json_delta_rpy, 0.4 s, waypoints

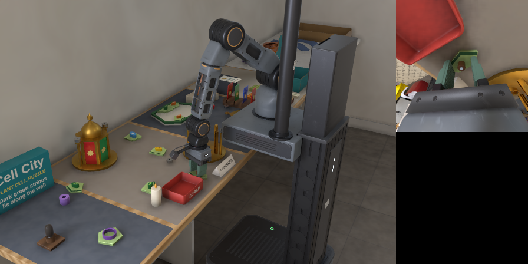R 186 347 829, 0 -1 -100, 96 -27 0, 37. Base. Camera -621 1492 1693, 52 -73 -45, -82 -58 0

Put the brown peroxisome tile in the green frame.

{"arm": {"position": {"x": 0.1, "y": 0.4, "z": -3.7}, "rotation": {"roll": 0.1, "pitch": 0.0, "yaw": 0.0}, "grip": 0.00}}
